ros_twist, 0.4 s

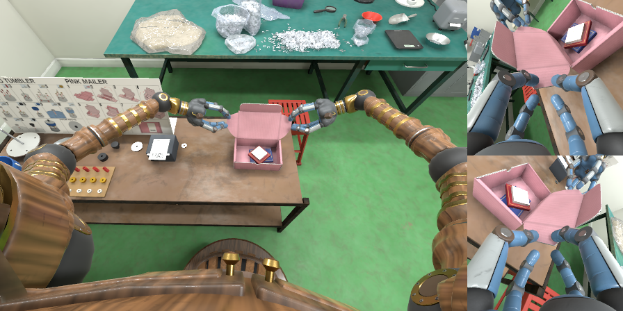R 756 -179 135, -10 86 -50, 99 15 6, 40, tips 0 -30 179, 29 0 178, 0 29 179, -29 0 178. L 726 143 133, 19 -87 -46, -98 -16 -10, 40, tips 0 29 179, 29 0 179, 0 -30 179, -30 0 179. Base. Camera 104 10 856, 51 7 -85, 14 -99 0

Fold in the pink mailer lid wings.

right_twist: {linear: {x: -0.005, y: 0.043, z: 0.000}, angular: {x: 0.00, y: -0.02, z: 0.00}}
right_gripper: {position: 0.040}
right_thumb: {thumb_x: 0.000, thumb_y: 0.000, thumb_z: 0.000}
right_index: {index_x: 0.000, index_y: 0.000, index_z: 0.000}
right_middle: {middle_x: 0.000, middle_y: 0.000, middle_z: 0.000}
right_ring: {ring_x: 0.000, ring_y: 0.000, ring_z: 0.000}
left_twist: {linear: {x: 0.002, y: -0.048, z: 0.004}, angular: {x: 0.04, y: 0.07, z: -0.16}}
left_gripper: {position: 0.040}
left_thumb: {thumb_x: 0.000, thumb_y: 0.000, thumb_z: 0.000}
left_index: {index_x: 0.000, index_y: 0.000, index_z: 0.000}
left_middle: {middle_x: 0.000, middle_y: 0.000, middle_z: 0.000}
left_ring: {ring_x: 0.000, ring_y: 0.000, ring_z: 0.000}
cmd_vel: {linear: {x: 0.000, y: 0.000}, angular: {z: 0.000}}
